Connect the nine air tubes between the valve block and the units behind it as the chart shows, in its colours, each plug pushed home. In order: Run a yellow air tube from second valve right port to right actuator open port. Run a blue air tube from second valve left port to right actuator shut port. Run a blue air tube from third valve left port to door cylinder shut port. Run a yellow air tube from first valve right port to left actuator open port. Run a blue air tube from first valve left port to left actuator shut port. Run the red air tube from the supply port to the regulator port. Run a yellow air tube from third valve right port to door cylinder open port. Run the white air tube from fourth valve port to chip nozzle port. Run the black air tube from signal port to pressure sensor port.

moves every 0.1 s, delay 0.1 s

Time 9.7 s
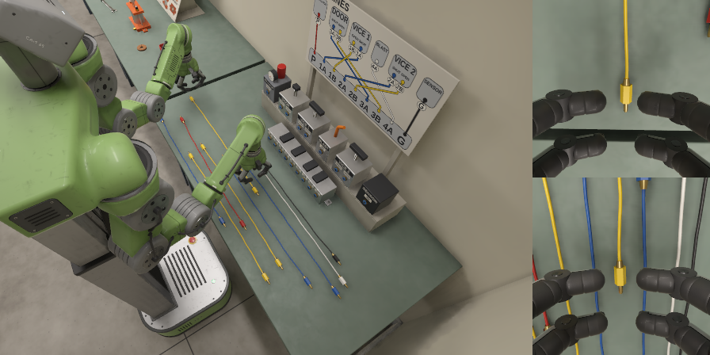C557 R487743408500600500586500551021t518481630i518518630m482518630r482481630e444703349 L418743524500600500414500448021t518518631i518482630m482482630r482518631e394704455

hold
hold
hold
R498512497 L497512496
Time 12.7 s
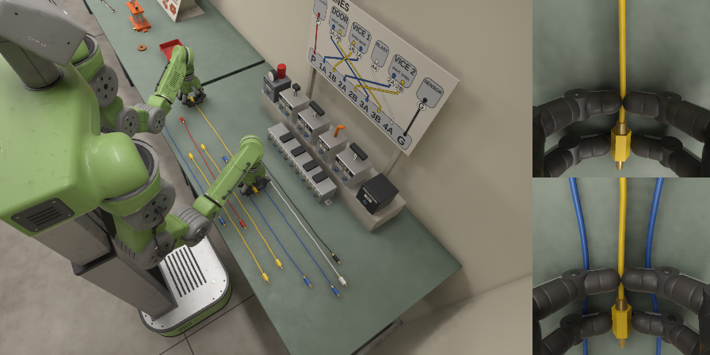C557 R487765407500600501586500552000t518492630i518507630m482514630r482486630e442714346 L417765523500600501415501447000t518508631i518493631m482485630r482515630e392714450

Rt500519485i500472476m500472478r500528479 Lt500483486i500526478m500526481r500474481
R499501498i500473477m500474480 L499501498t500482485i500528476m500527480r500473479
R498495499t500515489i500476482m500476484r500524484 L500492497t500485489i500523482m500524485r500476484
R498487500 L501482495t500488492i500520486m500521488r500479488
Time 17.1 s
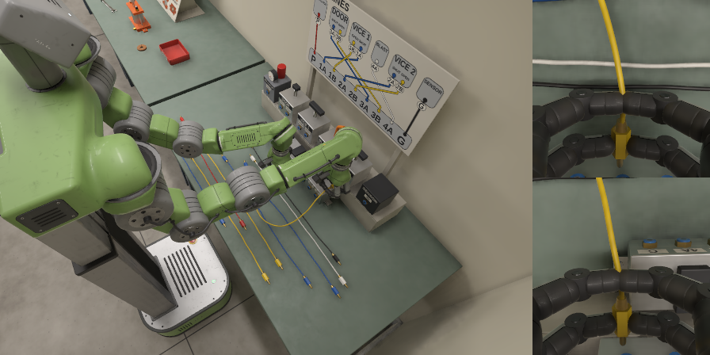C557 R554734389500600500448500586000t519494629i518504629m482512630r482488629e484680356 L511757419500600500448500585000t519505629i518496629m482488629r482512629e434703417

hold
hold
hold
hold
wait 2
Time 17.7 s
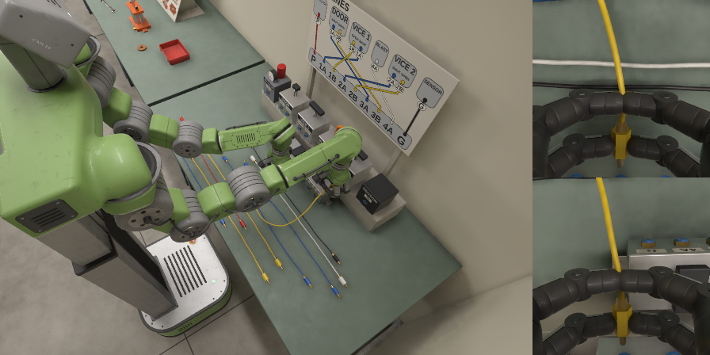C557 R554734389500600500448500586000t519494629i518504629m482512630r482488629e484680356 L511757419500600500448500585000t519505629i518496629m482488630r482512629e434703417

hold
Rm500472479
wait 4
R501499502500499499500 L500498502501500498500
R503498504 L501497504502500497500
R504497505501499499500 L503497504
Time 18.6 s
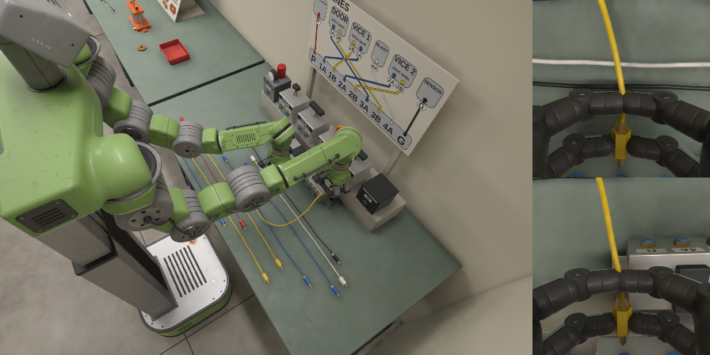C557 R555734389500600500448500585000t519494629i518504629m482512630r482488630e485679357 L512757420502600501448500585000t519505629i518496629m482488630r482512629e434703417

R505497505 L504499504501500499500
R506498505 L506499505
R507499505500500499500 L506500506
R506499505 L507499506
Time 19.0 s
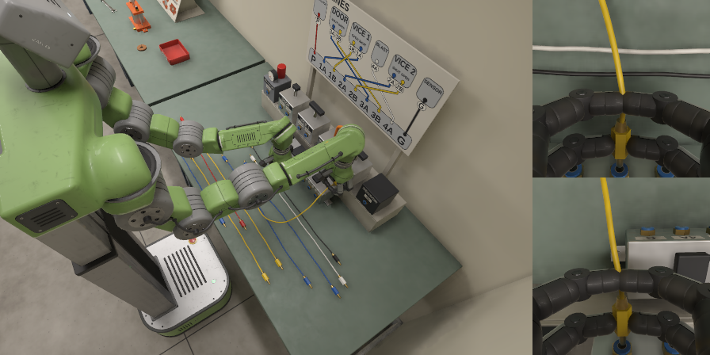C557 R558733391501600501447500585000t519494629i518504629m482512630r482488630e488678358 L514756421503600502448499585000t519505629i518496629m482488630r482512629e436702418

R506499505 L507499505
R507499506 L507499506
R507499506r500527479 L507499506
R507499506 L508499506
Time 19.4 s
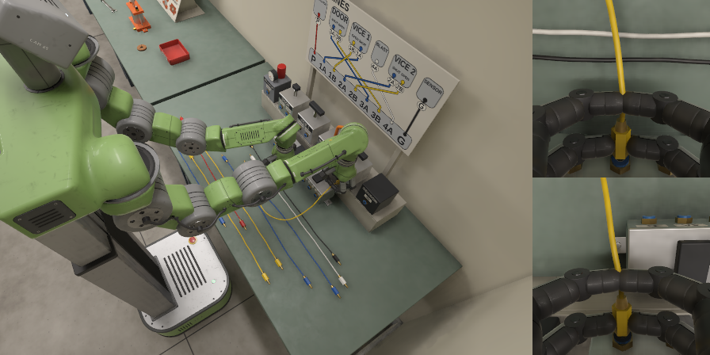C557 R560733393501600501447500585000t519494629i518504629m482512630r482488630e490676360 L516756423503600502448499585000t519505629i518496629m482488630r482512629e438700418

R507500505 L508499506
hold
hold
R505499504
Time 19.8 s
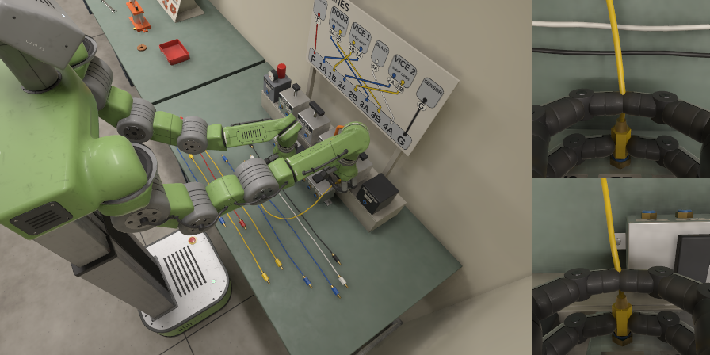C557 R561733393501600501447500585000t519494629i518504629m482512630r482488630e491676360 L517756423503600502448500585000t519505629i518496629m482488630r482512629e440699419

Ri500474479r500527480 Li500526478
Rt500511491i500482486m500479486r500520486 L505500505t500489491i500518486m500520486r500479486
Rt500498499i500500497m500494496r500506496 Lt500502499i500501497m500506496r500494496
Rt500488502i500513501m500505500r500495500 Lt500512502i500487501m500495501r500505501
Rt500487503i500516502m500507501r500493501 Lt500513502i500485501m500493501r500507501
R502500503t499489501i500515502m500508501r500492501 L502500503t500513502i500484502m500492502r500508502
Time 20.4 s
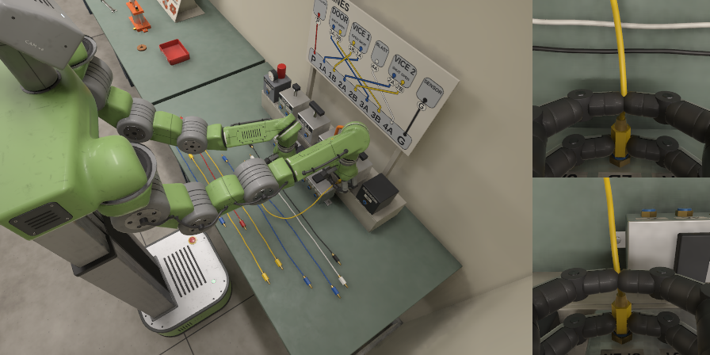C557 R562733394502600501447500585013t519485631i518513629m482513629r482485630e492675361 L518756424503600502448500585012t519515630i518487630m482487629r482514629e440699419

R498501500t499496500i500507501m500508502r500495501 Lt500505500i500493501m500492502r500508502
R497501500t500500499i500501500m500508502r500499500 Lt500501500i500499501m500491503r500508503
Rm500507502 L500500502t500498500r500506502
R497500501t500501500m500506503r500501500 L499498502i500501500m500494502
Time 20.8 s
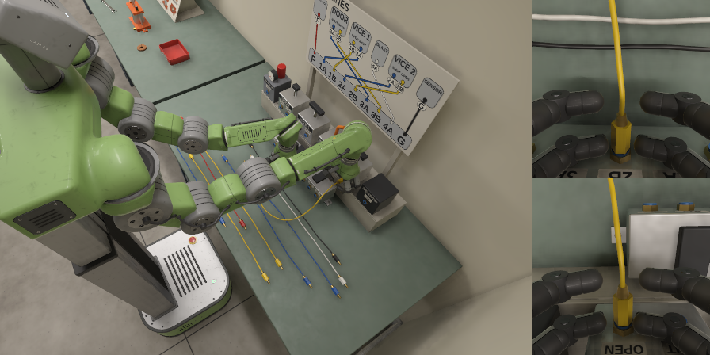C557 R562733394502600501447500585023t518481631i518520630m482517629r482481630e492675360 L518756424503600502448500585023t519520631i518481631m482482630r482519630e439699419

R497496501 L499495501
R495485500m500505503 L498487500m500497501
R492475497499501500500m500502501 L495478498m500499501r500501501
R483472488500507500500m500498499 L489470495500496500500m500503499r500497499
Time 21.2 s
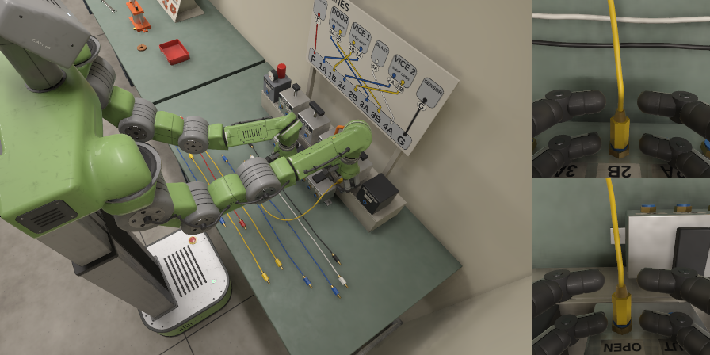C557 R562729394502600501447500585022t518481631i518519630m482522632r482481630e490674360 L518753424503600502448500585021t519518631i518481631m482477632r482523632e439699419

R475478480500513500500m500496498 L484468492499491500500m500504499r500496499
R471489475500517501500 L481473490499487500500m500504499
R473499474499519501500 L481481491499485501500
R480508472499520501500m500499500 L481487492500483501500
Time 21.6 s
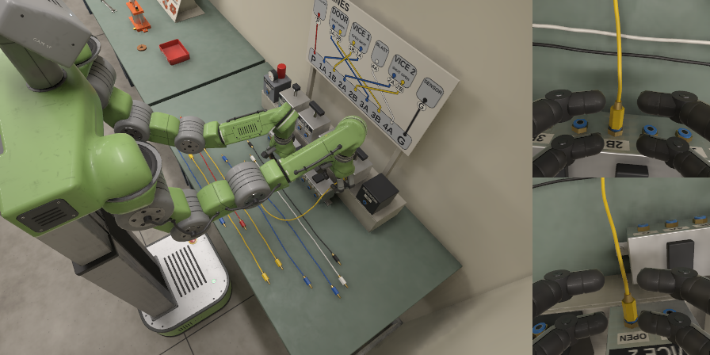C557 R551722385502600501467499594022t518481631i518519630m482519630r482481630e481677354 L511741420504600502435501576021t519518631i518481631m482481631r482519631e435699417

R487512470499520501500 L483488493500483501500
R493513467500520502500 L482490494499483501500
R496513465500520501500e494509484 L482491495499483501500e495501500
R499515465500519501500 L481494495499483501500
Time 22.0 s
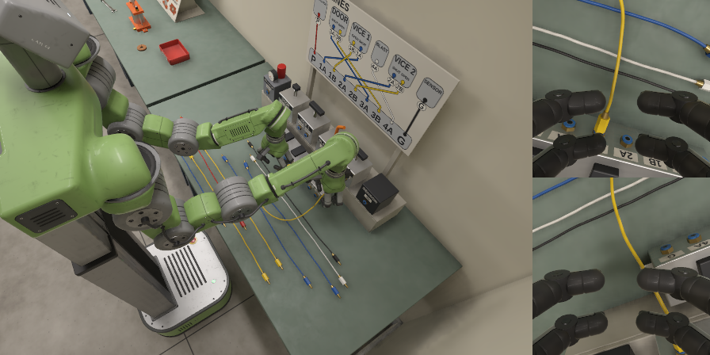C557 R548727372502600501495499600022t518481631i518519630m482519631r482481630e476683347 L505737418503600502419501558021t519518631i518481631m482481631r482519631e430700416

R501515465499519501500 L482495497499483501500
R502515464499520501500 L482499500499483501500
R502515464500520500500 L483502503500483501500
R502516465500519500500 L483506505500483501500
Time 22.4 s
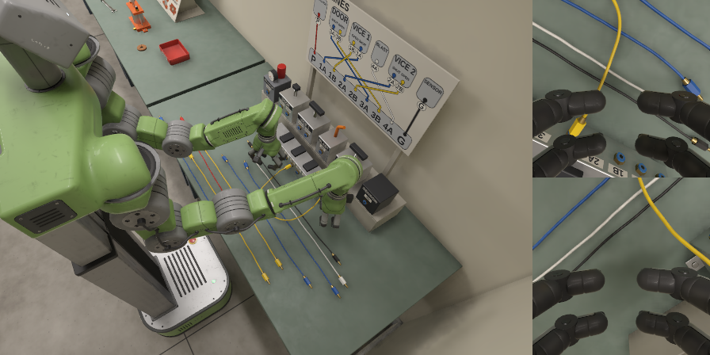C557 R549734357500600501522499597022t518481631i518519630m482519631r482481630e474688341 L498736418502600502407501537021t519518631i518481631m482481631r482519631e425702416

R502515465500519500500 L483508506499483500500
R502515465499519500500 L484511508499484500500
R502515465499520500500 L484514510500484500500
R502514465499520500500 L485516511500483501500
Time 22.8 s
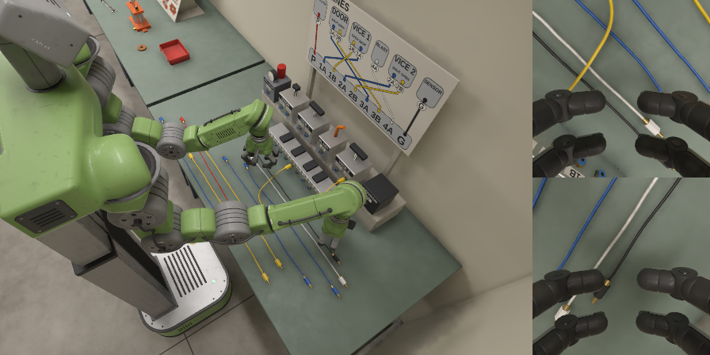C557 R550740344500600500545499589022t518481631i518519630m482519631r482481630e474693335 L492740420501600501401501517021t519518631i518481631m482481631r482519631e419707417

R502515465500519500500 L485516511499483501500
R502515464500519500500 L486516510499483500500
R502514465500519499500 L486516510500484500500
R503514465499519499500 L486516510500484500500
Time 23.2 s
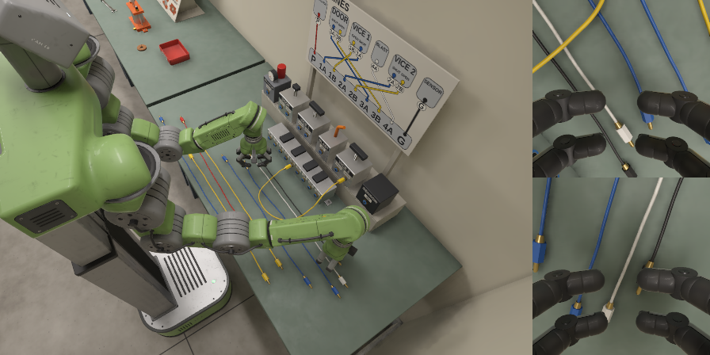C557 R551747328500600501570499571022t518481631i518519630m482519631r482481630e475697330 L486747425501600501401501490021t519518631i518481631m482481631r482519631e414713419

R502514466499519500500 L486515509500484500500
R502512471499516500500 L489513508499487500500
R501509478500513500500 L491510506499490500500
R500504488 L495505504500494500500
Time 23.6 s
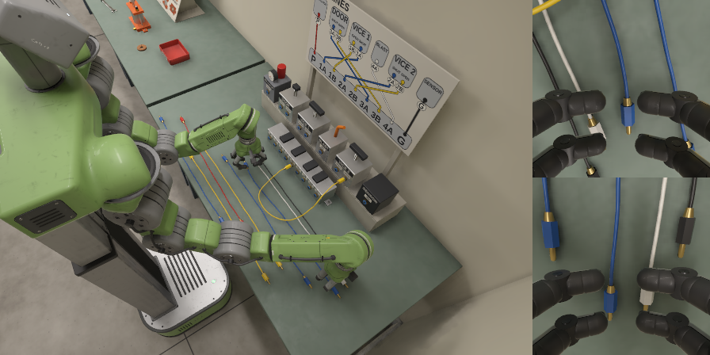C557 R552752317500600500584500555022t518481631i518519630m482519631r482481630e476699325 L482752428500600500404500473021t519518631i518481631m482481631r482519631e410717420

R499500496
hold
L498500500
Le496482499
hold
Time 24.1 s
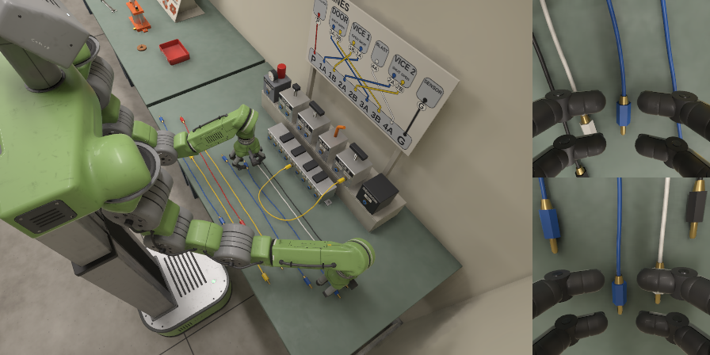C557 R552753315500600500586500552022t518481631i518519630m482519631r482481630e476699325 L482753428500600500405500469021t519518631i518481631m482481631r482519631e410718420

R498499500
L498499500
hold
R499498500
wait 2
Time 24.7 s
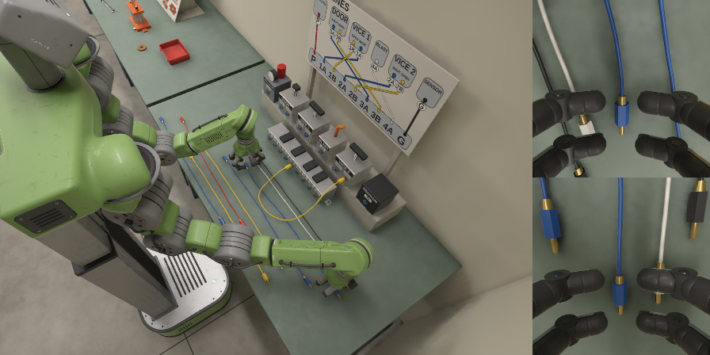C557 R552753314500600500586500552022t518481631i518519630m482519631r482481630e476699325 L481753428500600500405500469021t519518631i518481631m482481631r482519631e409718420

L501513492500499500500
L503526487500498500500
L501529494
R498501500 L497521507499499500500
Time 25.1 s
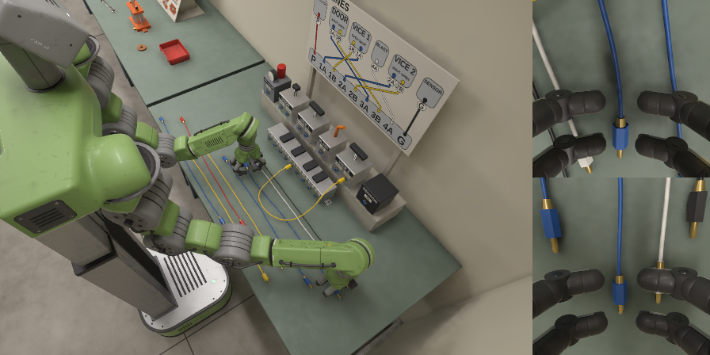C557 R552753314500600500586500552022t518481631i518519630m482519631r482481630e476699325 L482761425500600501405500468021t519518631i518481631m482481631r482519631e409721419

R496509498 L493512515
R495518495 L492504517
R496522495500501499500 L494500512
R497520497 L497499505
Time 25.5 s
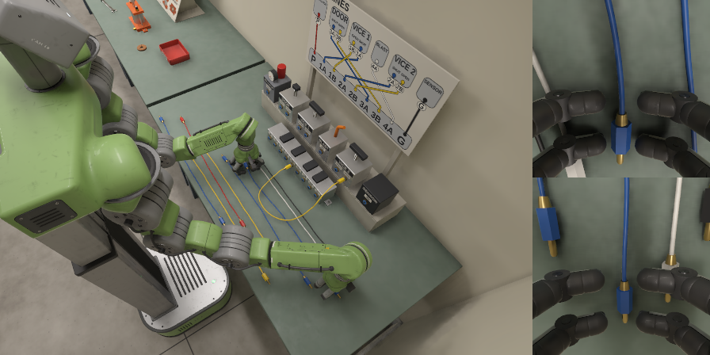C557 R551759313500600500586500551022t518481631i518519630m482519631r482481630e475702324 L480765431500600499406500467021t519518631i518481631m482481631r482519631e407722420

R496516498 L500498496
R496511498 L502499490
R496507499 L502502491
R498504500 L501504496
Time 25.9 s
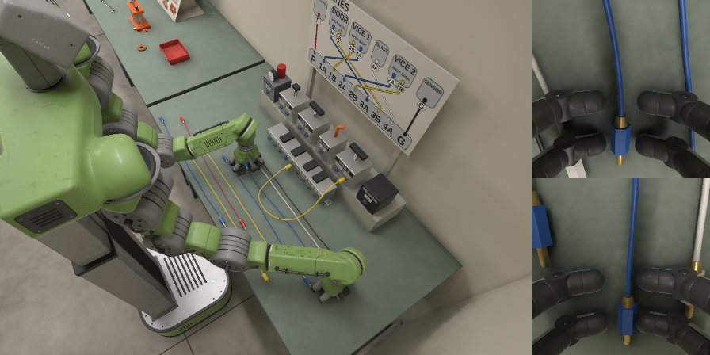C557 R550765312500600500586499551021t518482630i518519630m482519630r482482630e474704324 L481765428500600500406500467021t519518631i518481631m482482631r482519631e407722419

L499503500
L498503500500500500500
hold
Lt499501500
Rt500502500i500498500m500497500r500502500 Lt500499500i500503500m500502500r500498500
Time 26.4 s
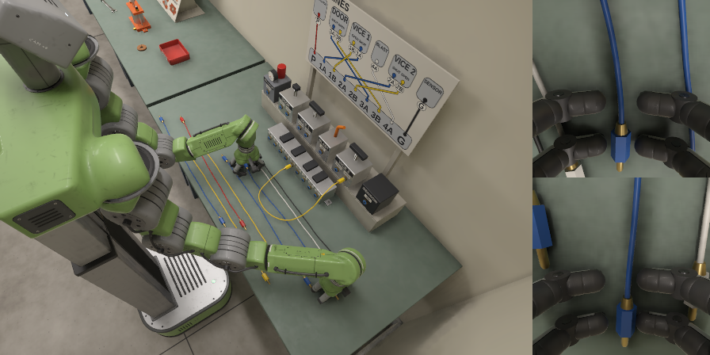C557 R550765312501600500586499551021t518482630i518519630m482518630r482482630e474704324 L481765428500600500406500467021t518518630i518481630m482482630r482518630e407722419

Rt500504500i500495500m500495500r500505500 Lt500497500i500505500m500505500r500495500
Lt500496500
Rt500503501i500496501m500495501r500504501 Lt500496501i500504501m500504501r500496501
Rt500503501i500496501m500496501r500501501 Li500504501m500504501r500496501
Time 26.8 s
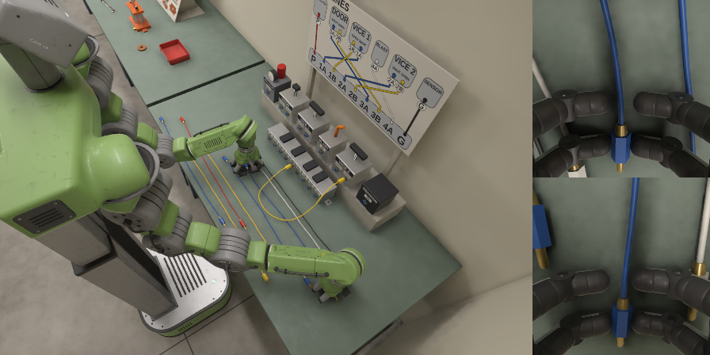C557 R550765312501600500586499551013t518486630i518514630m482514630r482486630e474704324 L481765428500600500406500467012t518514630i518486630m482485630r482514630e407722419

Ri500495500m500501500r500499500 Lt500497501i500504501m500499501r500501501
Rt500503500i500495500 L498503501t500497500i500505500m500499500r500501500
Rt500504500i500495500 Lt500496500i500505500
Ri500495500 Lt500496500i500505500
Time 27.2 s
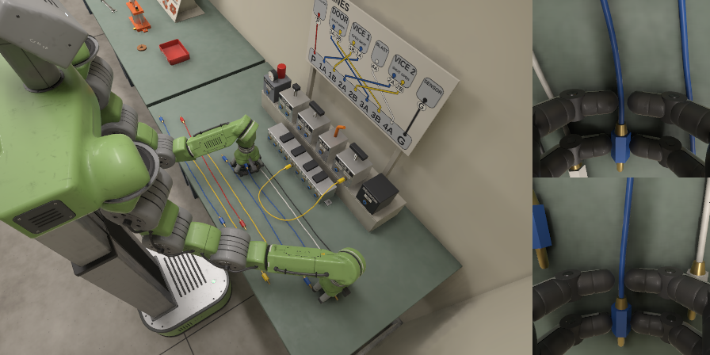C557 R550765312501600500586499551004t518490630i518509630m482515630r482485630e474704324 L481765428500600500406500467003t518510630i518491630m482486630r482515630e407722419

Rt500503500i500495500 Li500505500
Rt500503500i500495500 Lt500497500i500505500
Rt500504500i500495500 Lt500496500i500505500
Rt500501500i500497500 Lt500501500i500501500
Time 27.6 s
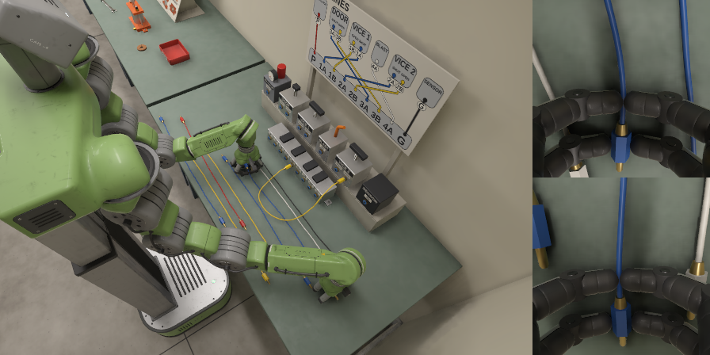C557 R551765312501600500586499551000t518491631i518507631m482515630r482485630e474704324 L481765428500600500406500467000t518509631i518493631m482485630r482515630e407722419

Rt500506495i500488492m500489494r500511494 Lt500493495i500512492m500512494r500488494
Rt500513489i500478483m500478486r500522486 Lt500486489i500522483m500523485r500478485
R498502500t500519485i500472475m500472479r500528480 Lt500481485i500528476m500528479r500472479
R497501500t500516488i500475479m500477485r500523485 L498501500t500483487i500526479r500474481
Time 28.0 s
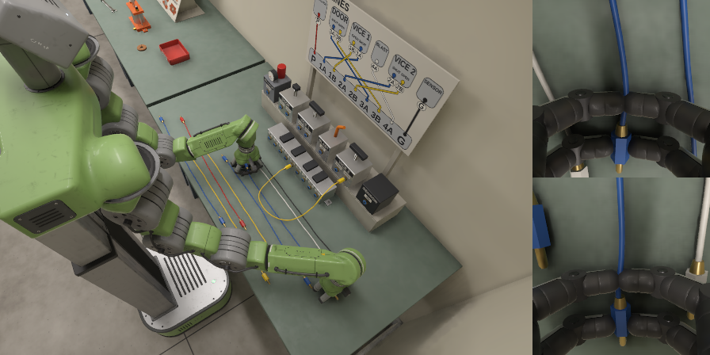C557 R551765312501600500586499551000t518493629i518504629m482512628r482488628e474704324 L481765428500600500406500467000t518507629i518496628m482488628r482512628e407722419

R496495499t500516488i500476480m500476484r500524484 L496495499500498500500m500526482
R494488498m500475484r500525484 L494489497500496500500t500486490i500522483m500524485r500476485
R489484495t501516488i500475479m500474482r500526482 L489487494500494500500i500521484m500523486r500478486
R483486491m500474481 L483487491500494500500i500522483m500523485r500477485
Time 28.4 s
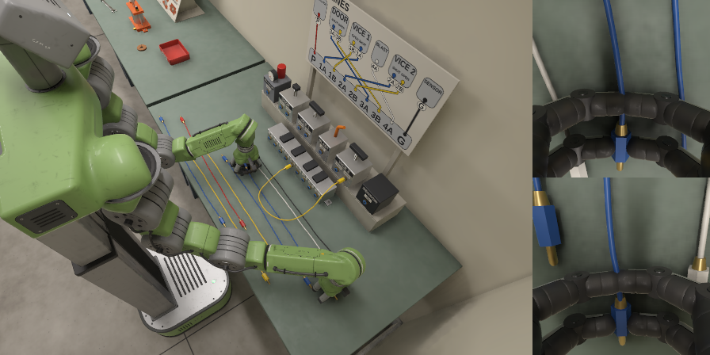C557 R548761311501600500586499551000t518494629i518503629m482512629r482488629e472704324 L479761426500600500408500461000t518506629i518497629m482489629r482512629e406722419

R477491486 L475492486500494500500t500485489i500524481m500524483r500476483
R472495483t500517487 L469496482500494500500t500484488m500525482r500475482
R469498482500499501500e488504498 L467499480500494500500i500525480r500474482e470501494
R470498482 L468498480500494500500t500483487i500525479m500526481r500474481
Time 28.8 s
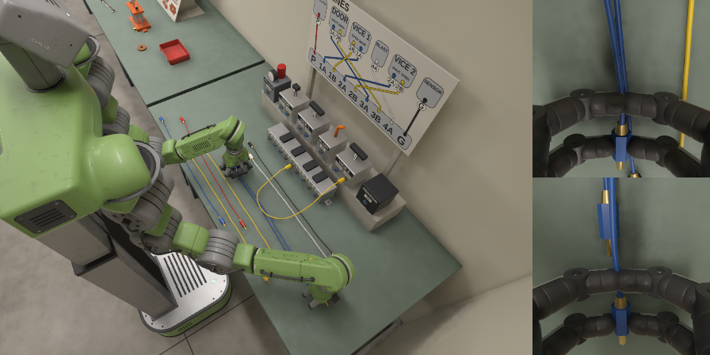C557 R536759304500600501586500552000t519494629i518503629m482511629r482488629e463706323 L466760419501600500411501454000t518506629i518497629m482488629r482512629e395723417

R476493485 L473494484500494501500i500526478m500527480r500473480
R481487490 L481487488500494501500
R488474498499499500500i500474478 L492476491
R492465507499498501500 L501467493499501500500
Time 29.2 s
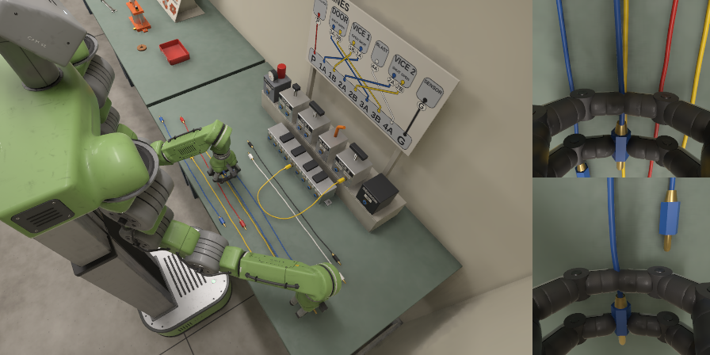C557 R530754301501600500585499552000t519494629i518503629m482511629r482488629e457705323 L460754415500600501415501448000t518506629i518497629m482488629r482512629e389720416

R495461521498493501500 L510463496499508498500
R496463533497488501500 L517465499499514497500
R497471542497483502500 L520473502499518496500
R498479545496481502500 L520481504499519496500
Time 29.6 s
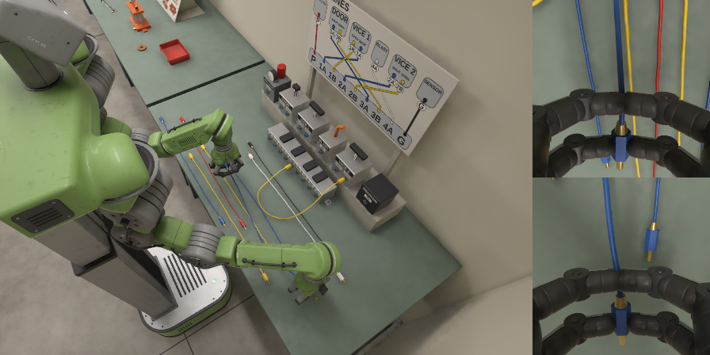C557 R529739312500600497577502564000t519494629i518503629m482511629r482488629e456699327 L466741414503600499407503463000t518506629i518497629m482488629r482512629e394709416

R498484545496480502500 L519487505499519495500
R497484544496480501500 L519489505499519495500
R497484544496480501500 L519491505499519495500
R497483544496480501500 L519493505499519495500
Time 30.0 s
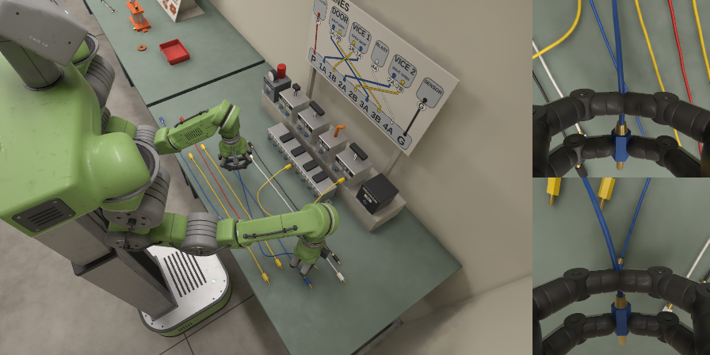C557 R528733330500599490555508583000t519494629i518503629m482511629r482488629e455694332 L475736415509600496401508490000t518506629i518497629m482488629r482512629e400707416

R498485545497481502500 L518497505499519495500
R499488545497481501500 L519500505499519495500
R501492544496480501500 L519504505499519496500
R502495544496480501500 L519507506499519496500
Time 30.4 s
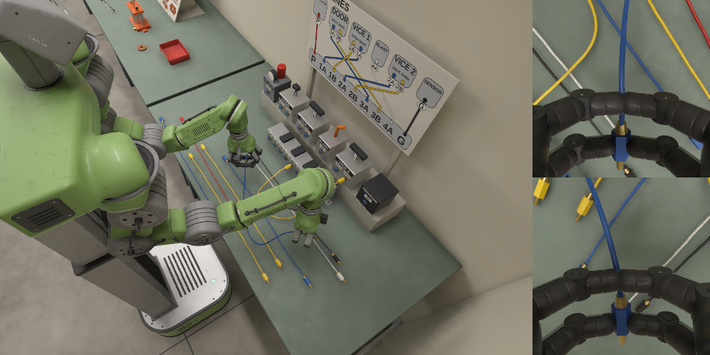C557 R529728350502599483527516595000t519494629i518504629m482511629r482488629e456689338 L485737417513599491403514520000t518506629i518497629m482488629r482512629e406707418

R503498545497481501500 L518510506499519495500
R504502545497481501500 L517512506499519495500
R505504545496480501500 L516513507499519495500
R505505545496480500500 L515514507499519495500
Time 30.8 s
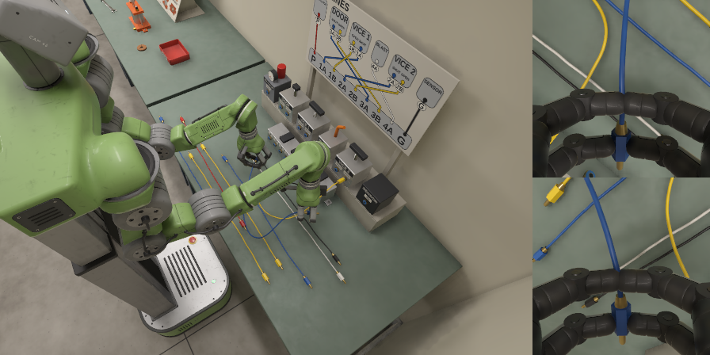C557 R532729369505597478499522598000t519494629i518503629m482512629r482488629e461688346 L492742420515598485413520545000t518506629i518496629m482488629r482512629e411709420

R506505545497480500500 L514515508499519495500
R506505544497481500500 L513516508499519495500
R509505542497481501500 L513516509499519495500
R514505539496480501500 L513516509499519495500
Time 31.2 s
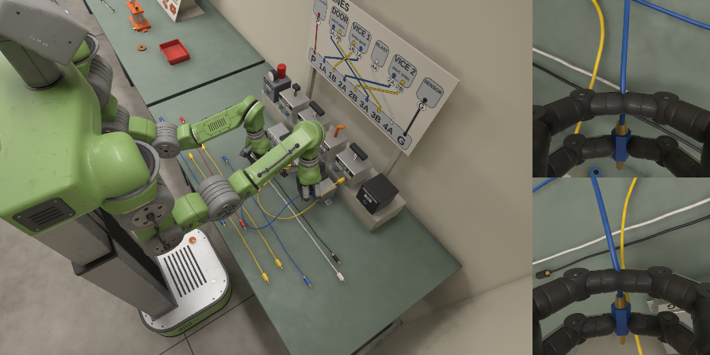C557 R536732386510596475472527592000t519494629i518503629m482512629r482488629e467687356 L498749423516596479430526566000t518506629i518496629m482488629r482512629e415709422

R522504534497480500500 L514517509499519495500
R527503529497482500500 L514516510499517495500
R527502521498487500500m500473480 L514514510500513496500
R523501515500491499500r500527480 L512510509500509497500
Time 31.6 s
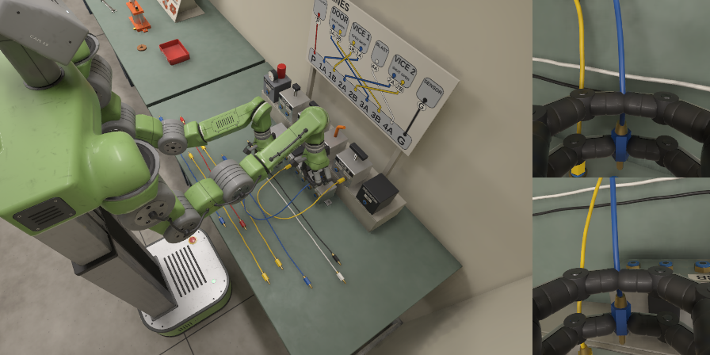C557 R546733398514595473452531582000t519493630i518504630m482511629r482488629e476683366 L505756427516595474448530580000t518506629i518496629m482488629r482512629e420709425

R514500507501495499500i500473477 L507505505500505498500
Rt499519485 L502501501
Ri500472476
hold
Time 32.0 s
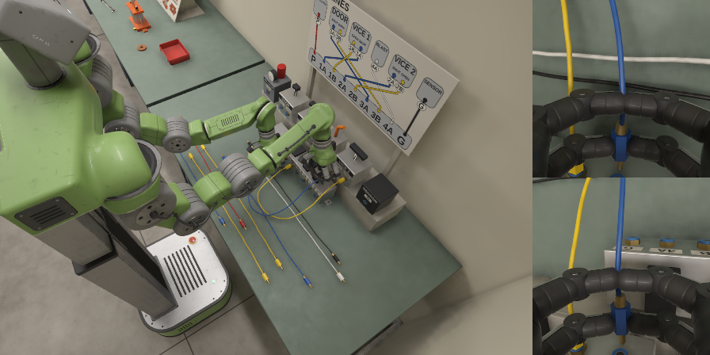C557 R549733399516595474450531581000t519493631i518505631m482511629r482488629e478682368 L506757428516595474451531581000t518506629i518496629m482488629r482512629e421708426

Rt500520484i500471475
hold
R500501500i500471474
R500501499m500473479
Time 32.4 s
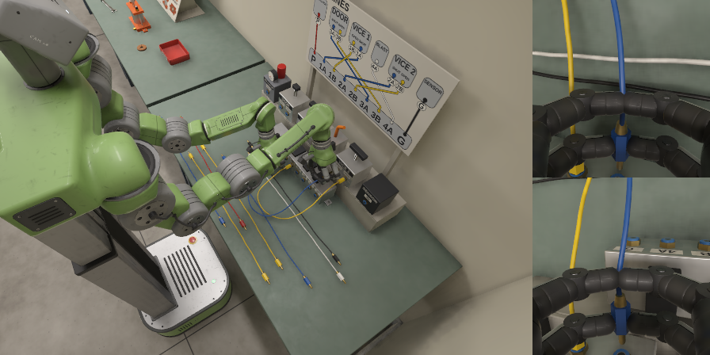C557 R549734399516595474450531581000t519493631i518505631m482511629r482488629e478682368 L506757428517595474451531581000t518506629i518496629m482488629r482512629e421708426

hold
Rt499520483 L499499499
Rr500528479
hold
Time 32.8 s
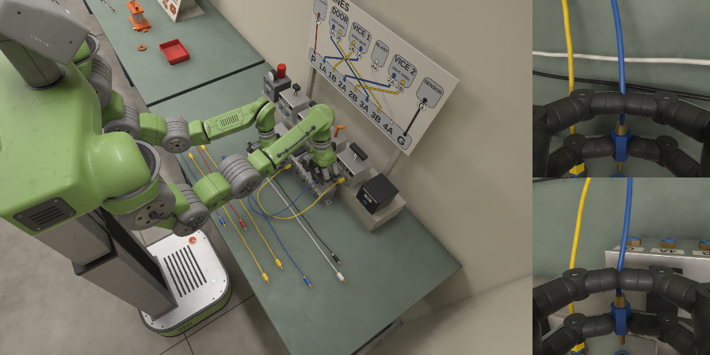C557 R549734398516595474450531581000t519493631i518505631m482511629r482488629e478683368 L506757428517595474451531581000t518506629i518496629m482488629r482512629e421708426

hold
R503498503499501501500 L503498502
R507496506499502501500 L507498504501499499500
R509496507 L509498505
R508498505 L508499505
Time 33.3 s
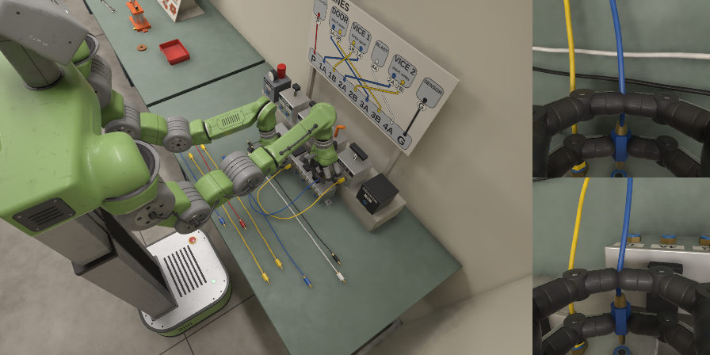C557 R551733400515595473451531582000t519493631i518505631m482511629r482488629e481680370 L508757429517595474450531581000t518506629i518496629m482488629r482512629e423707427

R507498504500500500500 L507498505
R507498504 L507499506501500499500
R508498505 L508500506t500482486i500527477
R508499505 L508500506i500527476
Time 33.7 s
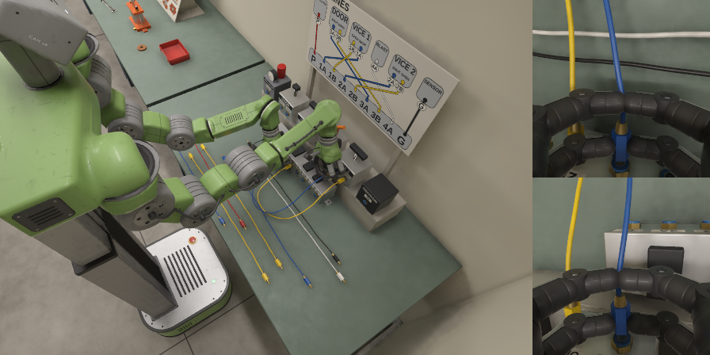C557 R554733402514595472451531582000t519493631i518505631m482511629r482488630e485677372 L511756430518595475450531581000t519507630i518496630m482489629r482512629e426706427

R507499505 L509499506
R508499505 L509499506
hold
hold
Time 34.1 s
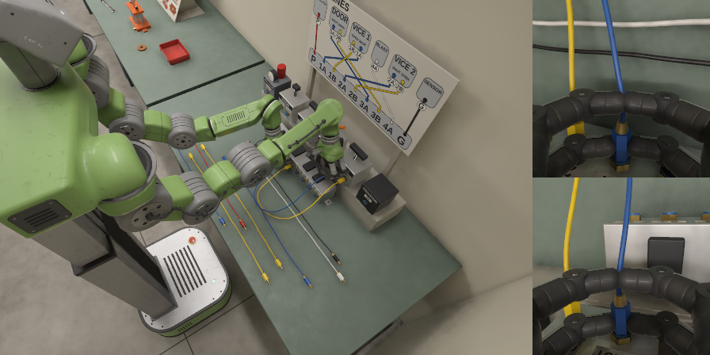C557 R556733403514595472452531582000t519493631i518505631m482511629r482488630e486676374 L512756431518595475450531581000t519507630i518496630m482489629r482512629e428705428

Rm500473479r500528479 L505500504
R505498503t500513489i500480483m500480486r500521486 Lt500488490i500519484m500520486r500479486
Rt500500496i500498494m500494496r500507496 Lt500501497i500501495m500506496r500494496
Rt500490499i500512499m500506500r500495500 L504500503t500510501i500487500m500494501r500505501
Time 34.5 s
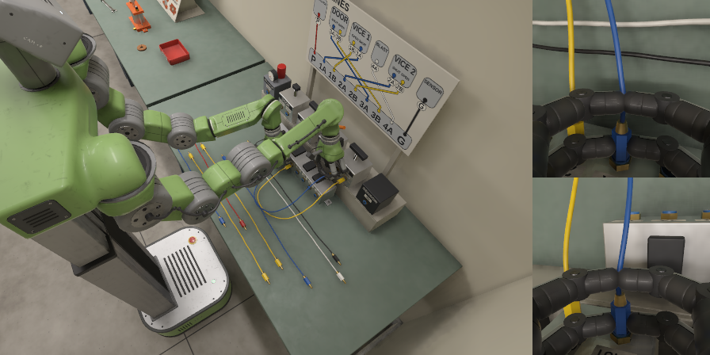C557 R556733403514595473452531582000t519492630i518506630m482512630r482488630e486676374 L513756431518595475450531581000t519509629i518494629m482488629r482512629e428705428

R504499503t500489500i500514500m500508501r500493501 Lt500511501i500486501m500492502r500507502
R501500501t500490501i500514501m500508501r500492501 L502501501t500511502i500485502m500492502r500508502
Rt500496500i500507501 L499500500t500504500i500493501m500495501r500507501
Rt500499500i500502500m500507502r500499500 L498500500i500498500m500499500r500507502
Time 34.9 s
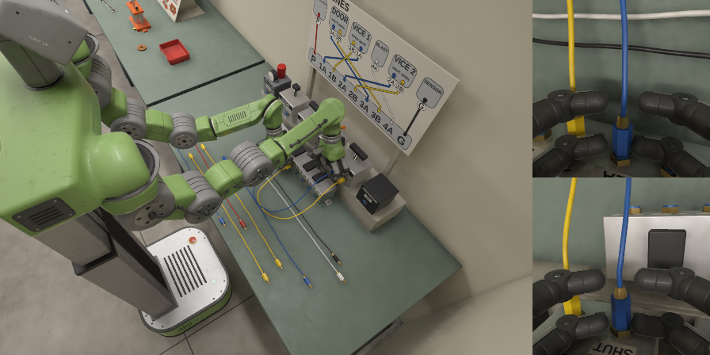C557 R557733403515595473451531582023t519481630i518519630m482519630r482480631e486676374 L514756431518595475450530581023t519519631i518480631m482480631r482518630e428705428

R497497500m500504501 L498498501t500499500i500501500
R496494501m500502501 L497494502m500501500
R493484502t500501500r500501500 L493484503
R490475502500502500500 L489474504500499500500
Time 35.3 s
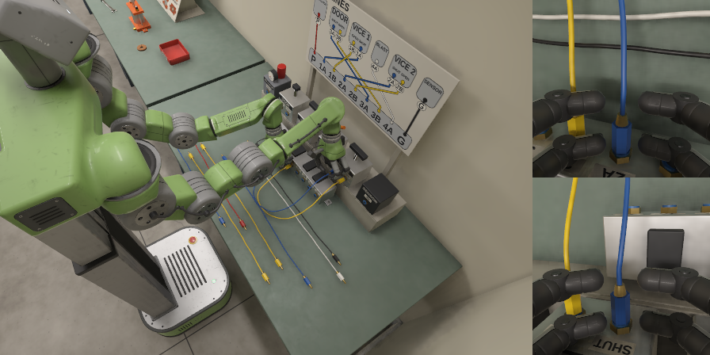C557 R556729404515595473451531582022t519481630i518519630m482522631r482481630e485675374 L512752432518595475450531581022t519519631i518481630m482481631r482522631e427705428

R482473494501506500500m500498499 L485468500500493502500r500498500
R476479483502512500500m500497499 L482470496500486504500r500497499
R475490474503517499500 L482477491500482504500
R478499469504519499500 L484484489500481505500
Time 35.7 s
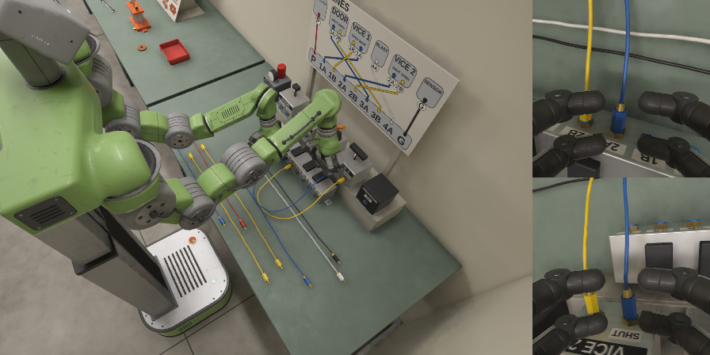C557 R547722398512596475467528590022t519482630i518519630m482519630r482481630e480675369 L505742431519596479434529570021t519519631i518481630m482481631r482519631e423705427

R484507466504519500500m500499500 L486488489500480505500
R491510466504519500500 L488489490500480505500r500499500
R498513465503520500500 L488491491501481505500
R502514465503520500500 L487491492501481505500
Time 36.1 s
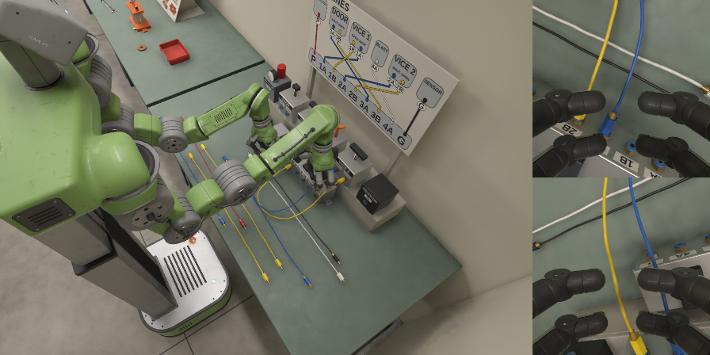C557 R544726384506597478493522597022t519482630i518519630m482518630r482481630e475682359 L501738427518597485416523549021t519519631i518481630m482481631r482519631e419705424

R505515464504519500500 L487494493500481505500
R507515463504519499500 L488496495500480504500
R508515464504519499500e504511482 L489499497500481504500
R509516464503519499500 L490501500501481504500
